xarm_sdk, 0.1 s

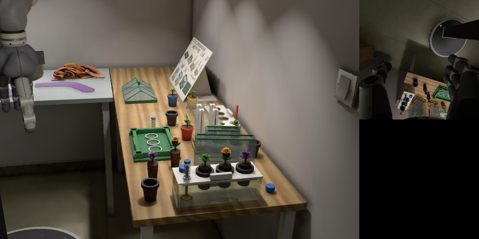R 26 -470 352, 0 0 -100, 0 100 0, 140, tips 0 -83 177, 30 80 179, 0 80 179, -30 80 179. Base. Camera -108 -1498 734, 46 80 -38, 87 -49 2
arm.set_servo_cartesian([26.0, -470.2, 351.7, 180.0, 0.0, 179.9])
arm.set_gripper_position(779)
arm.move_thumb(0.0, -83.0, 176.7)
arm.move_index(30.3, 80.0, 178.7)
arm.move_middle(0.0, 80.0, 178.7)
arm.move_ring(-30.3, 80.0, 178.7)
base.move(0.0, 0.0, 0.0)

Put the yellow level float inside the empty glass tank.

arm.set_servo_cartesian([26.1, -470.3, 351.8, 180.0, 0.0, 179.9])
arm.set_gripper_position(700)
arm.move_thumb(0.0, -75.7, 176.1)
arm.move_index(30.3, 69.7, 178.1)
arm.move_middle(0.0, 69.7, 178.1)
arm.move_ring(-30.3, 69.7, 178.1)
